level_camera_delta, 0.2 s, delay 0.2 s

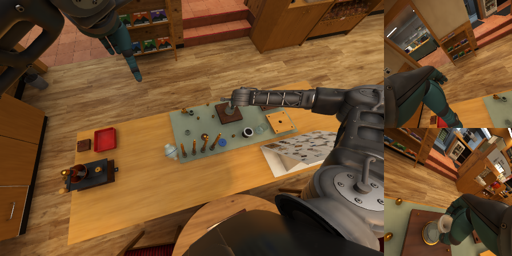R 252 670 445, 9 100 -3, 26 1 96, 40, tips 15 18 124, 24 73 126, 7 73 125, -10 44 55. L -158 232 280, 0 100 0, 52 0 -86, 96, tips 15 12 123, 21 -106 124, 4 -106 125, -13 -107 122. Head -31 67. Camera 795, 0 92 39, 100 0 0

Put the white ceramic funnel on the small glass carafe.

R500509500500500500485t501515498i499493499m500493498r500500500 L500500500
